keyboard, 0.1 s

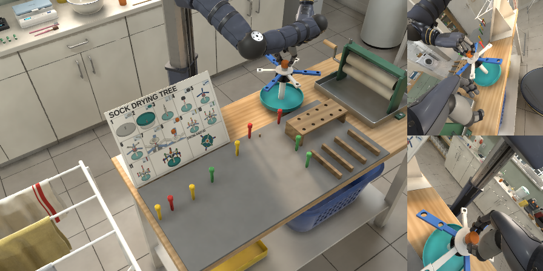R 285 917 1324, 1 100 0, -78 1 62, 23, tips 15 26 124, 24 64 125, 6 64 125, -10 43 56, -22 41 51. L 376 922 1525, 0 100 0, 22 0 98, 35, tips 15 -22 124, 23 -72 125, 6 -72 125, -10 -40 66, -21 -39 60. Base. Camera 1984, -4 71 71, 100 5 0

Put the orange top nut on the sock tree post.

R> f1 x15
